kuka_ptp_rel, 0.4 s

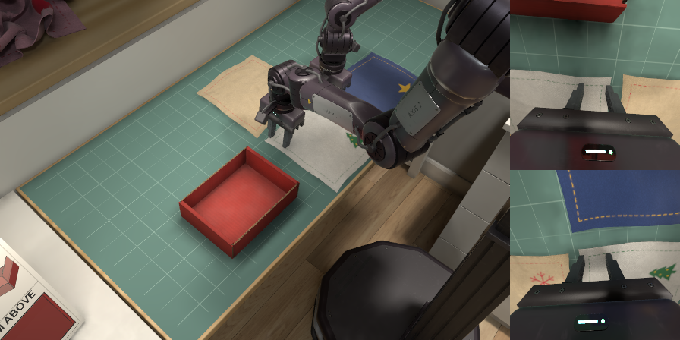R joints 58 13 -109 53 -51 -10 43, 473 -106 18, 0 0 -100, -100 2 0, 39. L joints 12 -5 -18 59 5 -72 -77, 477 88 17, 0 0 -100, 100 -2 0, 40. Torso joints 921. Base. Camera -25 783 979, 39 -47 -79, -74 -67 3

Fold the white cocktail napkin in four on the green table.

R: PTP_REL {A1 -0.83, A2 -1.13, A3 -0.27, A4 -2.47, A5 0.73, A6 0.73, A7 -0.92}
L: PTP_REL {A1 0.90, A2 -0.28, A3 0.25, A4 -2.48, A5 -0.26, A6 1.45, A7 0.12}
